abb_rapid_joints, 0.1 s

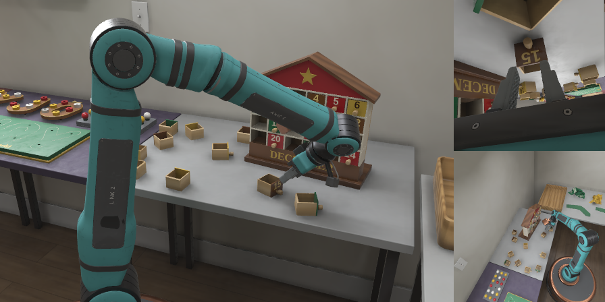R joints 43 3 116 35 85 -131, 520 -254 73, 14 64 -76, -98 22 0, 30. Base. Camera -515 -685 671, 77 47 -43, 52 -85 1
MoveAbsJ [42.9,3.3,115.8,34.6,85.3,-131.1], vmax, fine, tool0;
g_MoveTo 29.7;
Set_base [0.0,0.0,0.0];

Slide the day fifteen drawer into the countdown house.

MoveAbsJ [42.2,3.9,118.2,35.1,82.6,-132.3], vmax, fine, tool0;
Set_base [-0.1,-0.2,0.0];
